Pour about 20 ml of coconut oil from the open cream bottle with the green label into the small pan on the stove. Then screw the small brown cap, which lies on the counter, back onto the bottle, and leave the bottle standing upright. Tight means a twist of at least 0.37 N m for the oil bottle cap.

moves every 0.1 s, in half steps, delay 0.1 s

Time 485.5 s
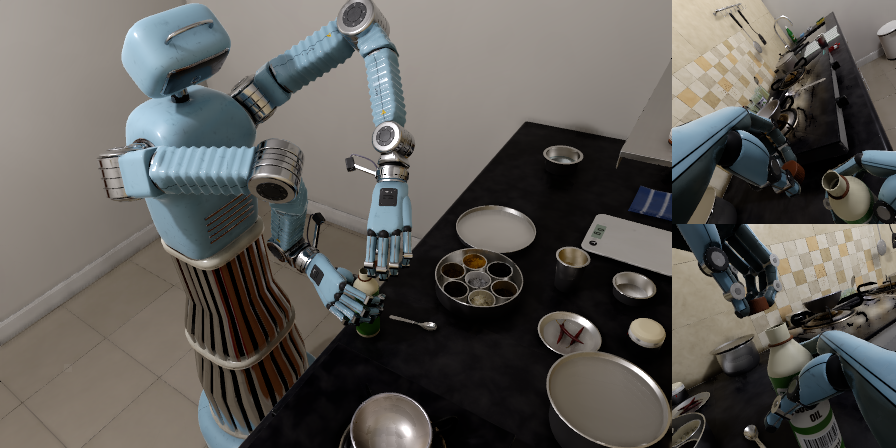C537 R500697443586549511519489403032t517561629i525607626m506612629r489621622l473620606e459616447 L502667435500600500518500598020t517428628i526390627m507392627r489397622l473395606e506581533

L468508520
L480506514
L491502505
Lt503484495i497515497m500506499
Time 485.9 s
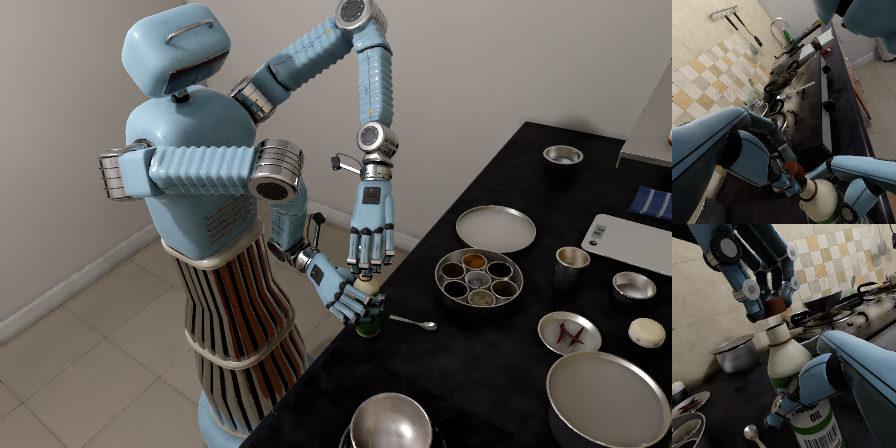C537 R500697443586549511519489403032t516561629i525607626m506612629r489622622l472620606e459616447 L496668440500600500519500598020t517428628i526390627m507392627r489397622l473395606e505579536

L499500498t503486496i497514498m500505499
Lt502488497i498512498m500504499
Lt502487496
Lt502488497i499510498
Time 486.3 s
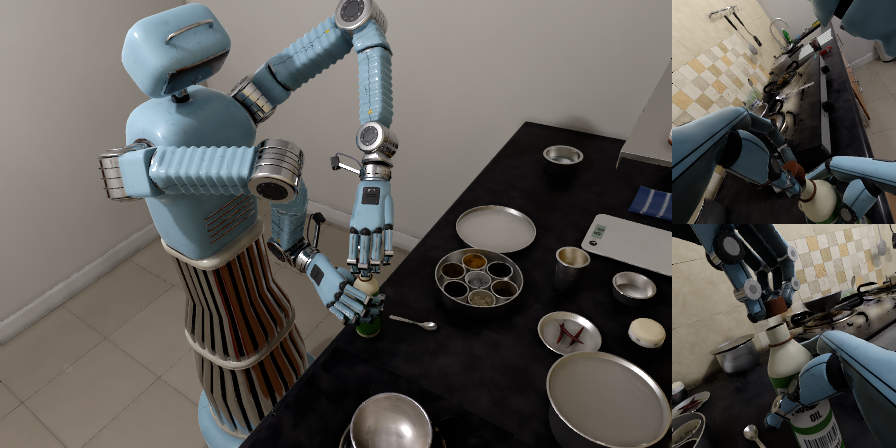C537 R500697443586549511519489403032t516561629i525607626m506612629r489622622l472620606e459616447 L496668440500600500519500598021t517429629i525390628m507393627r489397622l473395606e505579536

L501500497t502492498i499508499m500502500
Lt501495498i499507499
Lt501496499i499505499m500501500
Lt500497499
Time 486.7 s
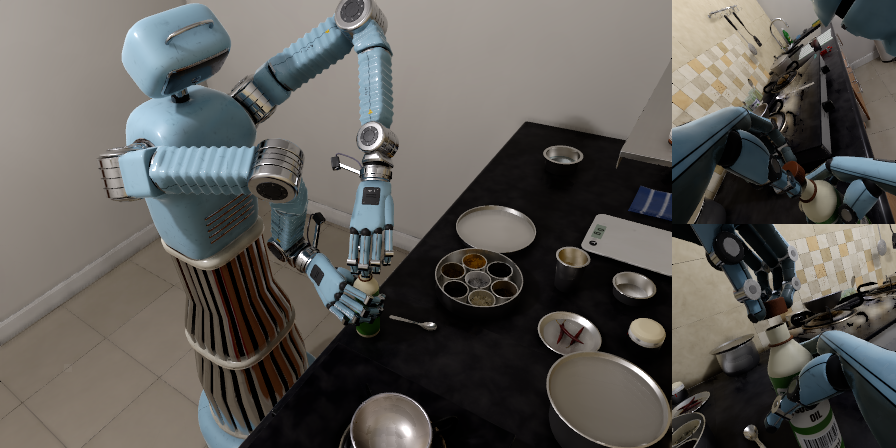C537 R500697443586549511519489403032t517561629i525607626m506612629r489621622l472620606e459616447 L496668439500600500519500598022t517430629i525390628m507393628r489397622l473395606e505579535

Lt500496499i499506499
Lt500491498i499508499m500502499
L501502502496500500500t501486496i499511498m500503499
L503504505487500501500
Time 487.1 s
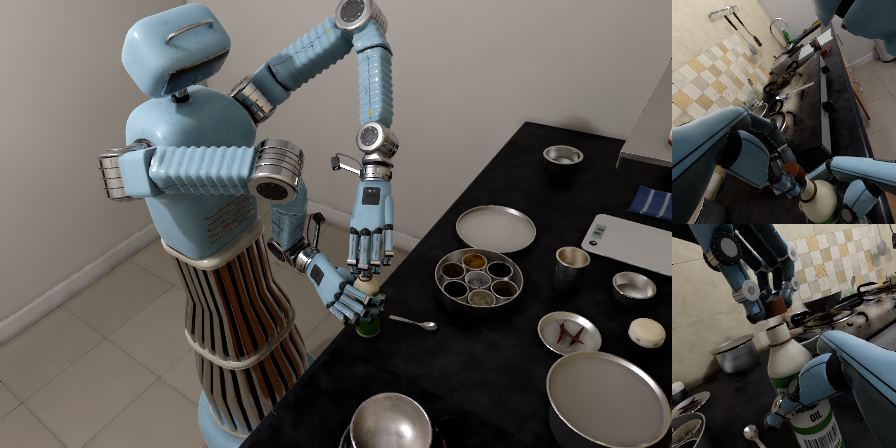C537 R500697443586549511519489403032t517561629i525607626m506612629r489621622l472620606e459616447 L496668439500600500519500598022t517430629i525391628m507393627r489397622l473395606e505579535

L503508510479500503500t502485495i498514498m500508499r500505500l500505500
L505510513473500506500t502487494i498513498m500507499
L506508515471500505500t502483493i498516497m499509499
L505508513474500503500t502480491i498518496m499509498
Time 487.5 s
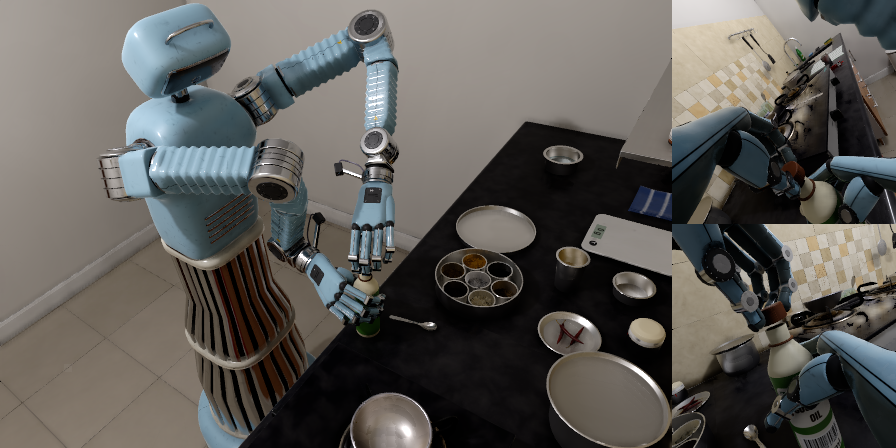C537 R500697443586549512519489403032t516561629i525607626m506612629r489621622l472620606e459616447 L496670441497599483519517597020t516429628i525391628m507393628r489401622l473399606e510592546

R497510499 L505508509483498503500
L502508503t503482493i498516497
L499508498t503487495i498513497m500507498
L500506496498500501500t503491497i498511498m500505498
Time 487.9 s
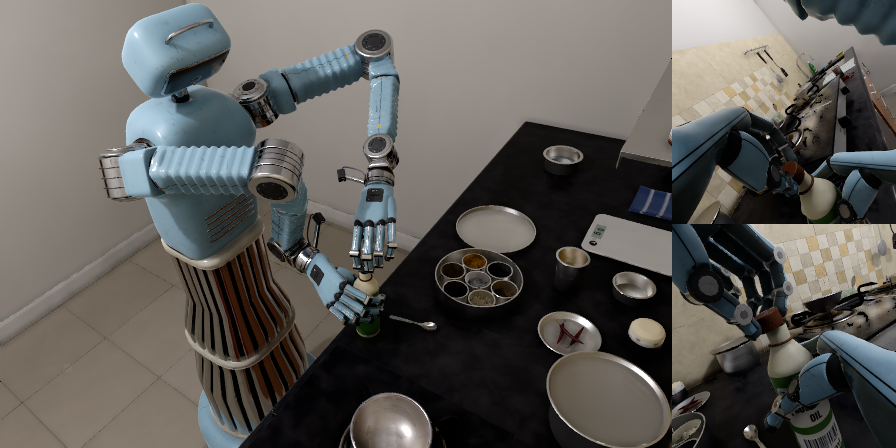C537 R500697443586549512519489403032t516561629i525607626m506612629r489621622l472620606e459616446 L497671442497596473518527595019t515428627i526391628m506394628r489402622l473399606e513606556

Lt502493498i498509499m500504499
L500502496t502493498
Ri498486500m500485494 L498502492t501493498i499508499
L497502490
